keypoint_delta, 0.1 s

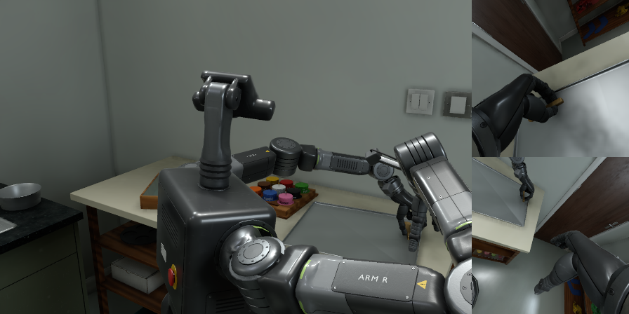R 383 415 783, 0 100 0, 75 0 66, 96, tips 15 -12 123, 21 106 124, 4 106 125, -13 107 122, -28 104 102. L 533 624 1206, 0 100 0, -97 0 26, 9, tips 15 -34 124, 24 -58 125, 6 -58 125, -10 -41 65, -21 -39 59. Base. Camera 646, 0 29 96, 100 1 0

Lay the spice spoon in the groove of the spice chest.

R500500500 L500497500509501498492501503t502488496i499504498m500506498r500500497l501500497 B500500500
